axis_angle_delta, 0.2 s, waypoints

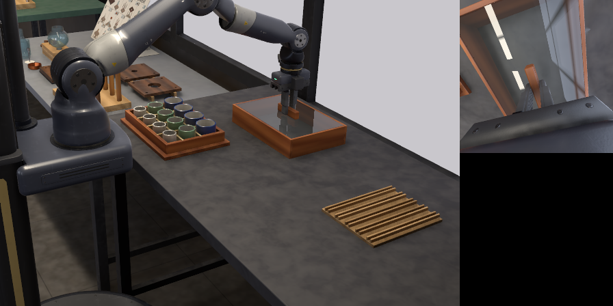R 686 -47 77, 0 0 -100, 100 2 0, 16. Base. Camera -392 -1458 790, 47 76 -44, 86 -52 3

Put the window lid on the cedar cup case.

position: 0.0 0.0 2.6; rotation: -0.01 -0.05 1.00 0.2; gripper: 0.0
